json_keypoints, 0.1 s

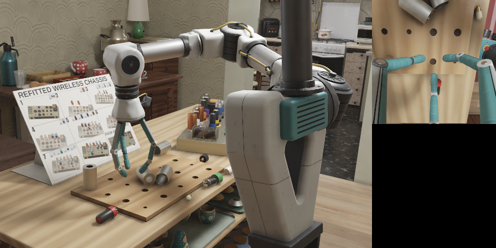R 495 -27 100, 1 -7 -100, -94 34 -3, 40, tips 0 -26 199, 23 13 199, -23 13 199. Base. Camera -342 698 548, 64 -72 -28, -74 -67 3
{"arm": {"points": [494.3, -18.9, 219.9, 523.4, -37.0, 101.0, 466.9, -16.8, 99.3], "thumb": [0.0, -26.2, 199.5], "index": [22.9, 13.3, 199.4], "middle": [-22.9, 13.3, 199.4]}, "base": [0.0, 0.0, 0.000]}

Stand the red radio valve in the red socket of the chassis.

{"arm": {"points": [473.6, 57.2, 198.4, 502.9, 39.2, 79.6, 446.8, 60.6, 77.7], "thumb": [0.0, -26.2, 199.4], "index": [22.6, 13.0, 199.3], "middle": [-23.0, 13.5, 199.3]}, "base": [0.0, 0.1, 0.000]}
